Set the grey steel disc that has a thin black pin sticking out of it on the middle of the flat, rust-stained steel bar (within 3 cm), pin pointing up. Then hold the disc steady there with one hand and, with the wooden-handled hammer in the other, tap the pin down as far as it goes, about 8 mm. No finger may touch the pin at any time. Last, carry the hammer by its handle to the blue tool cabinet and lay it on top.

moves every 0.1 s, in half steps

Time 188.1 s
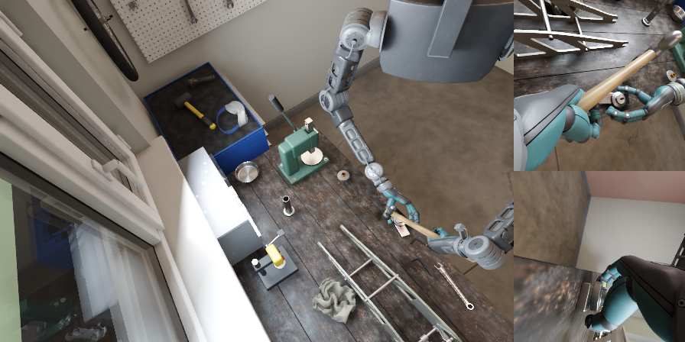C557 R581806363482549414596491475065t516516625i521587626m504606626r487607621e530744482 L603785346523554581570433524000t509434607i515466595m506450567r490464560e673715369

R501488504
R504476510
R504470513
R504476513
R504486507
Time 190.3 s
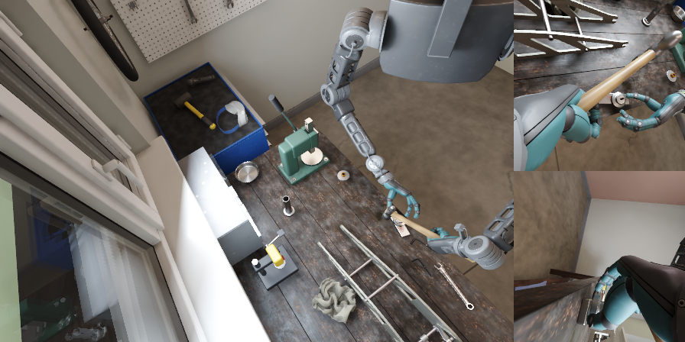C557 R584806372482548414596491475054t514521625i521574626m504606626r487607621e533743491 L603785346523554581570433524000t509434607i515466595m506450567r490464560e673715369

hold
Rt503503500
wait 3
R500504494
R499506487
R497506483
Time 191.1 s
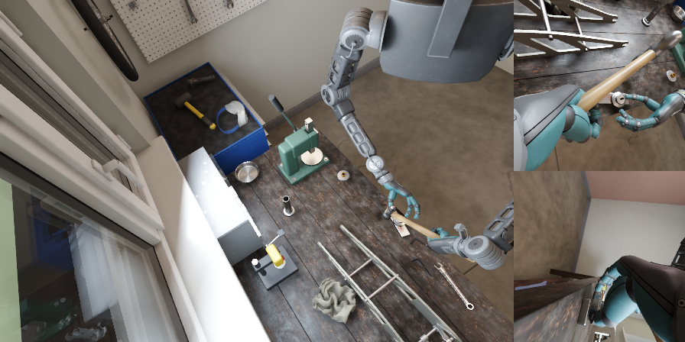C557 R584806371482548414596491475050t513525625i521574626m504606626r487607621e533743490 L603785346523554581570433524000t509434607i515466595m506450567r490464560e673715369

R494504483
R493502484
R491502486
hold
hold
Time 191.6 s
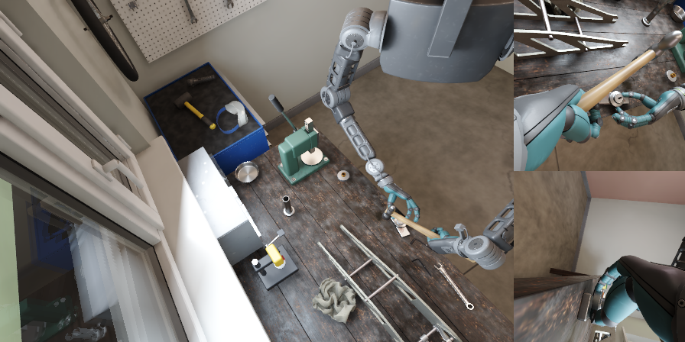C557 R583806368482548414596491475049t513526624i521574626m504606626r487607621e532743487 L603785346523554581570433524000t509434607i515466595m506450567r490464560e673715369

Ri499499499
hold
L510494499500502506500
L571476494506508511500
Ri501500501 L617436493511514525500
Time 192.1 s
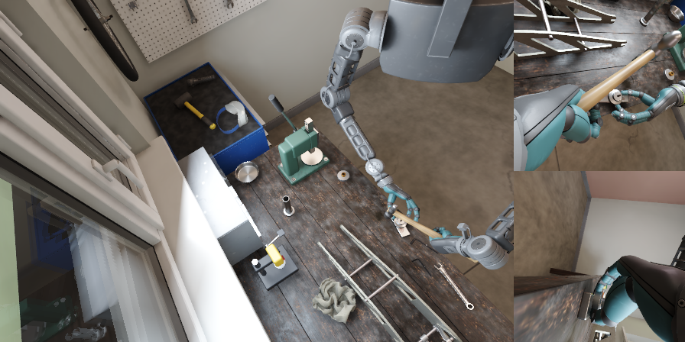C557 R583806368482548414596491475047t513528624i520574625m504606626r487607621e532743487 L608783346524553581572434522000t509434607i515466595m506450567r490464560e677715369

Ri501500501 L562330500524522561500e591466503
R500502497 L473264510531524582500
L479426499510508527500
L552676493483482446500
Ri499500499 L581826513464460402500r501498498e472548523
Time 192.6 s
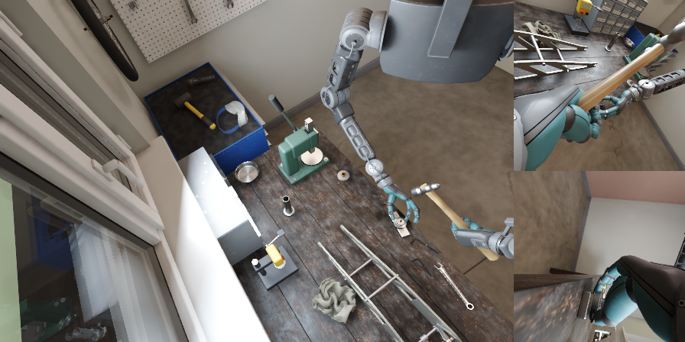C557 R583806367482548414596491475049t513526624i521574626m504606626r487607621e532743487 L618769345520551583583446513000t509434607i515466595m506449567r490463560e688712370

L557802528460460412500r501497498
L511572506489492480500
L472324480521524552500r501498496
Ri501500501 L435178475536538598500r500499494e547442470
L419192499534534602500r499499494
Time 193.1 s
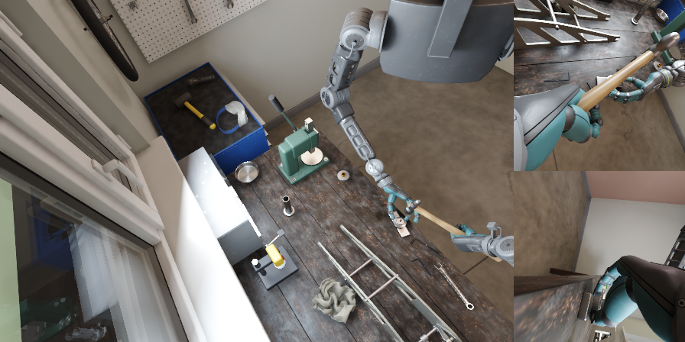C557 R583806367482548414596491475050t513525624i521574625m504606626r487607621e532744487 L618771346521551583582444514000t509434607i515466595m506450567r491463561e689712370

L479422504510510530500
L551676494483482446500
L579824511467460402500r500499498e468548524
L555802527463460412500r500498497e448554527
L513574507487492482500e492512506
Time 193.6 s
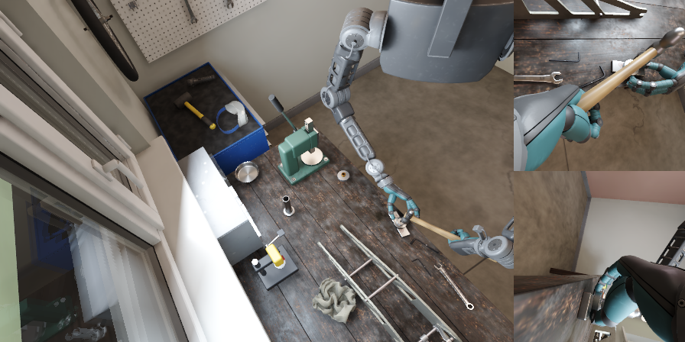C557 R583806368482548414596491475049t513526624i521574626m504606626r487607621e532744487 L624802348526554580558425531000t509434607i515466595m506449567r490463561e683717373

L472324480520526554500r500498496e538464482
L435178475534538596500r500499495e548444472
L417190499536534600500r500499494e520462477
L479420504510510530500
L554676494482482448500
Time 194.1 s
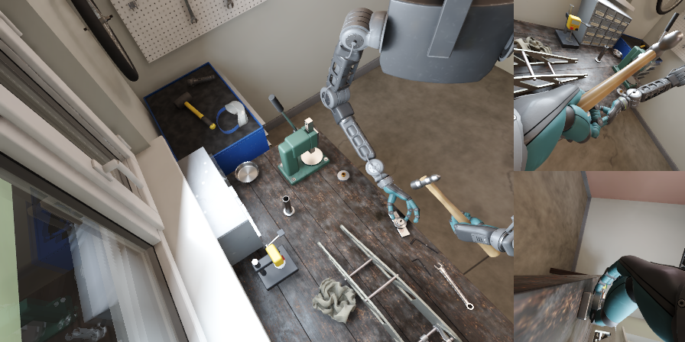C557 R583806367482548414596491475049t513526624i521574626m504606626r487607621e532744487 L613754346517551584591460506000t509434607i515466595m506449567r490463560e689709369

L581826510466460404500r500498498
L555802527463460412500r500497498
L511572508489492480500e489510506
L472324480520524551500e537456477
L435178475534538596500r500498495e548440469
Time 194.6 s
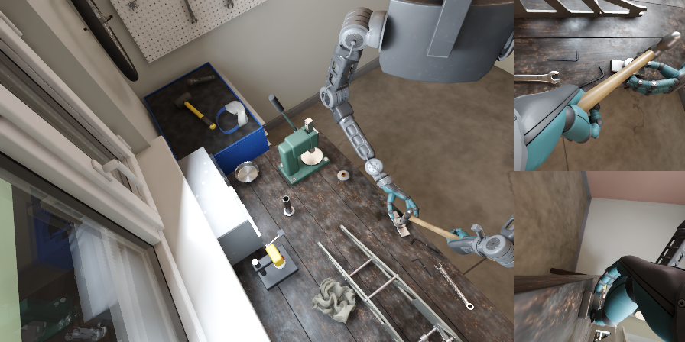C557 R583806368482548414596491475049t512526624i521574626m504606626r487607621e532744487 L622789347525552581569431523000t509434607i515466595m506450567r490463561e686714372

L418192500536534600500r499499494
L479420504511510531500
L552674493483482449500
L581824510466460404500r501499498e469548523
L557802528462460411500r501498497
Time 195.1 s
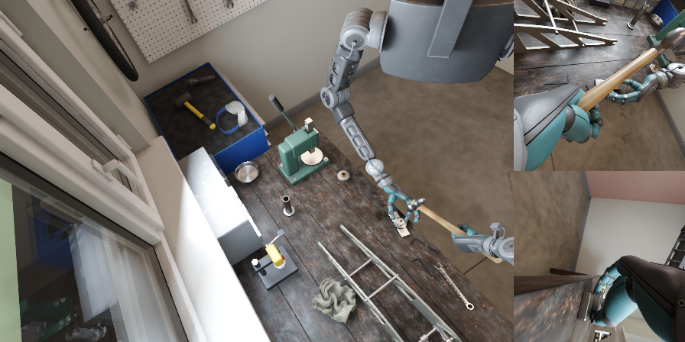C557 R583806367482548414596491475049t513526624i521574626m504606626r487607621e532744487 L622787346524552582571433523000t509434607i515466595m505449567r490463560e686714372

L511574508487492479500
L470324482520526554500r501498495
L435178475536538598500r501499494e548442469
L418190497536534600500r500499494
L479422504511510528500
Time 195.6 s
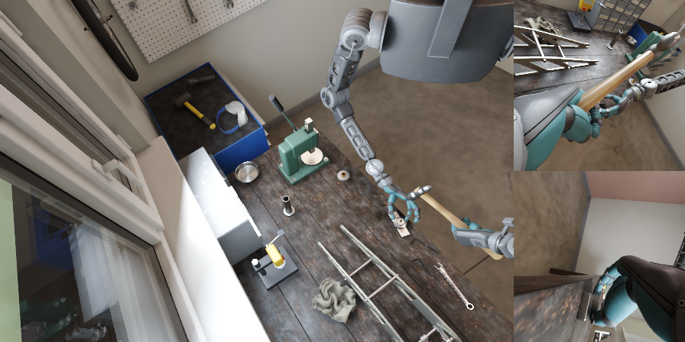C557 R583806367482548414596491475049t513526624i521574626m504606626r487607621e532744487 L613755347517550585591458506000t509434607i515466595m506450567r491463560e689710369

L552676496482482448500
L581826510466460404500r499498498e469548526
L557802525462460411500r498497498e448554527
L511572508487492479500r498497499e489512506
L472324480520524554500r499498497e538462482
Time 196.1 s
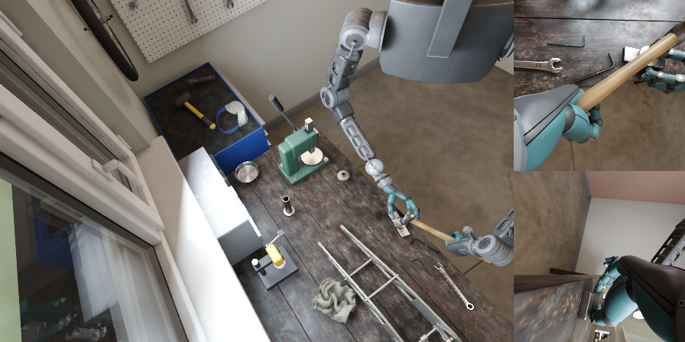C557 R582806368482548414596491475048t513527624i521574626m504606626r487607621e532744487 L624802349526553580558425531000t509434607i515467595m506449567r489463561e683718373

L435178475536538598500r500498495e548444472
L418190497536534600500r501499494e520464477
L479420504510510530500e504494496
L554676494482482448500e490520510
L581826510466460404500r501500497
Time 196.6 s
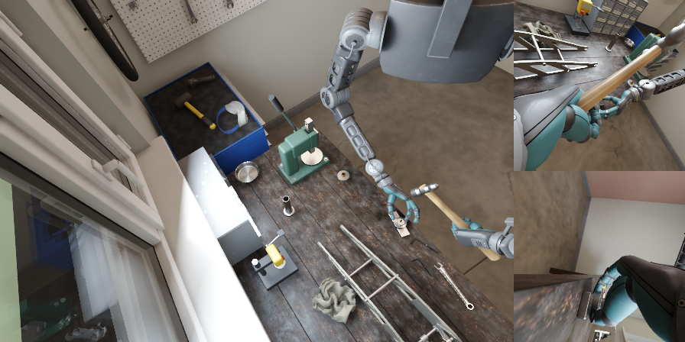C557 R583806367482548414596491475049t513526624i521574626m504606626r487607621e532744487 L618769345520552583583446513000t509434607i515467595m506449567r490463560e689711370

L555802527463460412500r501499496
L511574508489492480500r501498496
L475348480517524545500r501498495e528464480
L455322466518526549500
L433426482507508524500i495504491r499498495
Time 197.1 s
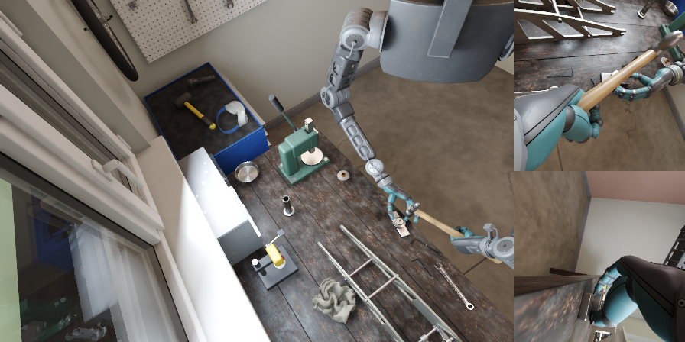C557 R583806367482548414596491475051t514524625i521574626m504606626r487607621e532743487 L620780344524553581574436519000t509434607i515466595m506449567r491463560e686712370

L408518502500496497500r498498498
L395530497497492492500
L424518492497494494500r498497498
L472506497r499498497
Lr500498496
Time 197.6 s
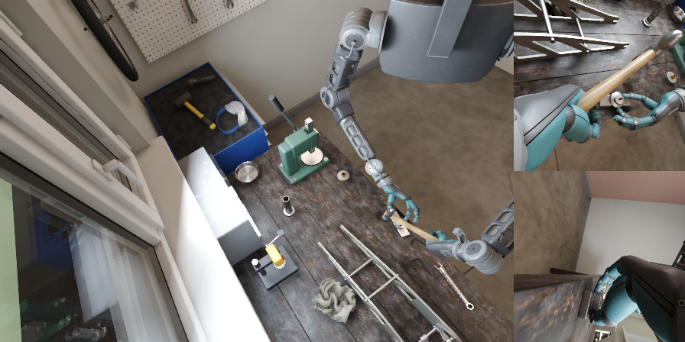C557 R583806368482548414596491475049t514526625i521574626m504606626r487607621e532743487 L602785344524552582570432523000t509434607i515466595m506450567r489463561e669715368

Lr501499494
L511494500501500507500
L574474500504506513500
L623434501509514525500r500498498
L566328507523522559500r500497498e603468504
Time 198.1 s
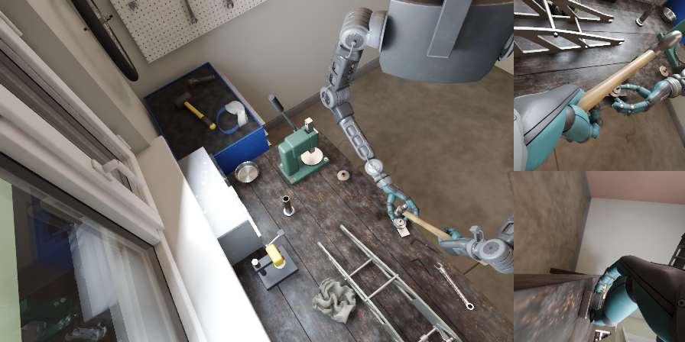C557 R583807368482548414596491475050t514525625i521574626m504606626r487607621e532743487 L615779344524552582575437518000t509434607i515466595m506450567r490464560e682713369

L475264514531524582500e545470491
L480426500509508528500r501497497
L552676493482484448500r501498495
L582826511466462404500r501499494
L555802527462460411500e446556528
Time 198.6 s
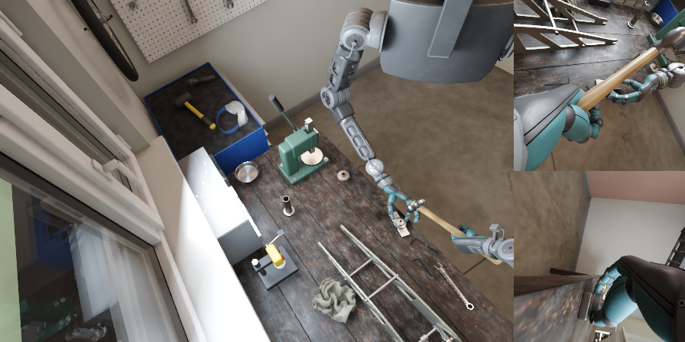C557 R583807367482548414596491475050t513525625i521574626m504606626r487607621e532744487 L622787345524552582571433522000t508434607i514467595m505449567r491463560e685715371

L511574508487490479500r499499497e490510504
L473324479520524554500r498498496e538460479
L435178475534538599500r497499496e551444472
L419190499536534600500r498498496e521464479
L479420504511510528500m500500495r499498495e503492494
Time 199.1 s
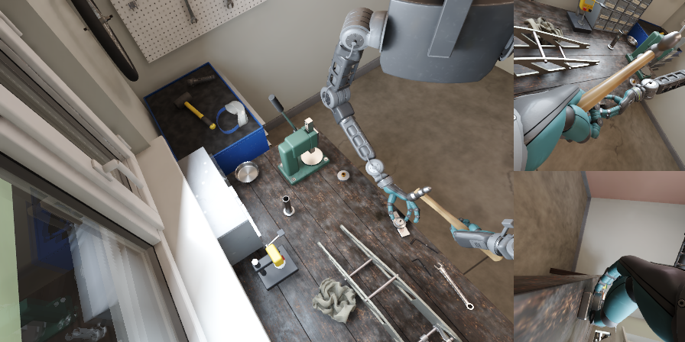C557 R583806367482548414596491475050t514525625i521574626m504606626r487607621e532743487 L613756346517550585591458506000t509434607i515466595m506450567r489463560e688710369

L554674494482484448500r501498495e489520509
L581824510466462404500r502499498e468550527
L558802527462460414500r503497497e448562530
L511574508489490480500e490514510
L472324480520524554500r502497496e537462480
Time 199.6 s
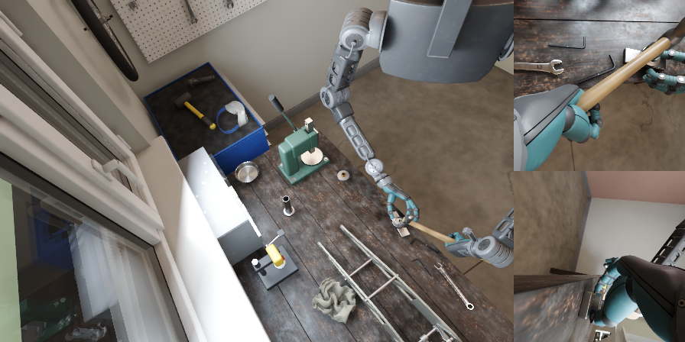C557 R582807368482549414596491475050t513525625i521574626m504606626r487607621e532744487 L623802348526553581558425531000t508434607i514467595m505449567r491463561e682717373

L435178475534540599500i496504491r501498495e549444470
L418190497534534602500r499499494
L480420506511510528500
L554674494483484446500
L581824510466462404500r498499498e468548524
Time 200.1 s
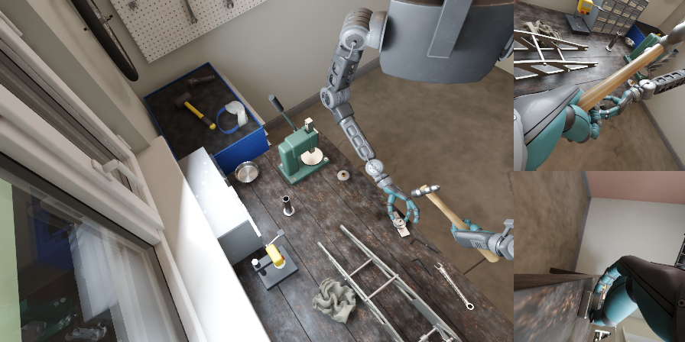C557 R583806367482548414596491475050t514525625i521574626m504606626r487607621e532744487 L617769344521551583583446512000t508434607i514467595m505449567r491463560e687712370

L555802527462460414500r498498497e448554527
L513574507487490482500r498498497
L472322480520524554500
L435178475536540598500r500498495
L418190497536534600500r501498495e518460476
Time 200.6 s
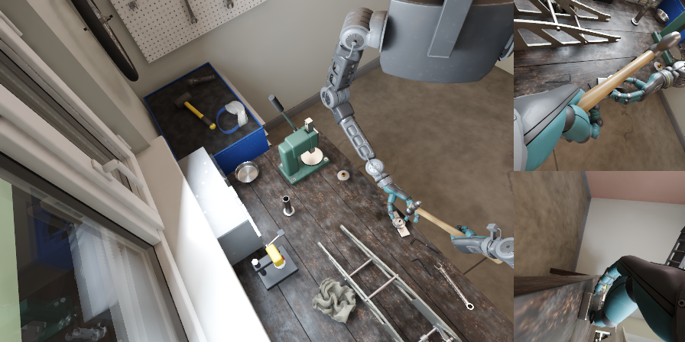C557 R583806367482548414596491475051t514524625i521574626m504606626r487607621e532744487 L618771345521551583582444514000t509434607i515467595m505449567r489463560e687712370

L480422506510510530500e506488492
L554674494482484448500e490516507
L582826511466462404500r501499498e468552524
L555800527463460412500r501498497
L511572508489490480500
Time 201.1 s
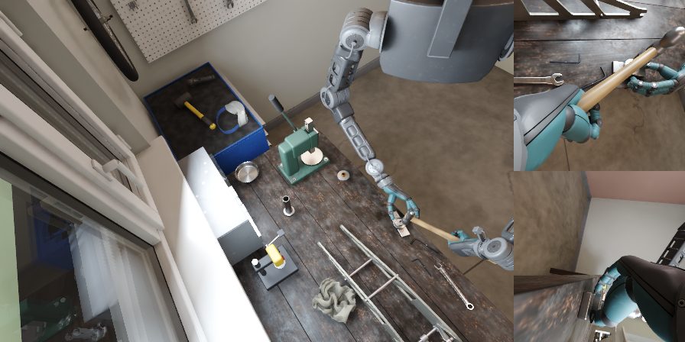C557 R583807368482548414596491475049t513526625i521574626m504606626r487607621e532744487 L624802347527553580558425531000t508434607i514467595m505449567r490463561e682717372

L472322480520524554500
L435178475534538599500r500498495e551440469
L419192496536534600500r499499495
L479420504510510530500
L552676496482482448500
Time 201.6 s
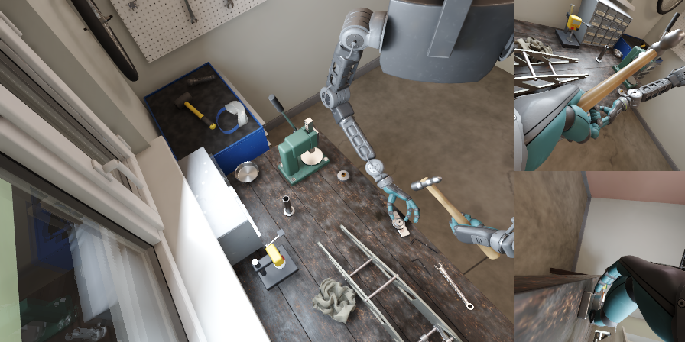C557 R583806367482548414596491475049t514526625i521574626m504606626r487607621e532744487 L612754345517551584591460506000t508434607i514467595m505449567r490463560e688709368

L582826511466460404500r500499498
L557802525463460412500r500497497e445556527
L510572507489492480500r500497497e489508503
L472322477520526554500e537458477
L435176475536538598500r500498495e551444472
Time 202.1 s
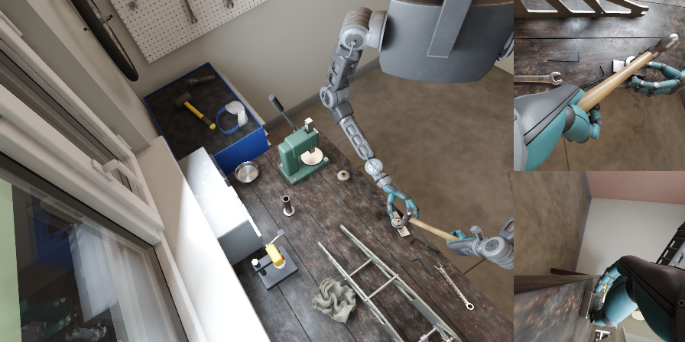C557 R583807368482549414596491475050t513525625i521574626m504606626r487607621e532744487 L622789346525552582569431523000t508434607i515467595m505449567r490463561e685714371

L419190499536534600500r500499495e521462479
L480420506510510530500
L554676494482482448500
L581826510466460404500r500499498
L555802527463460412500r500498497e445556527
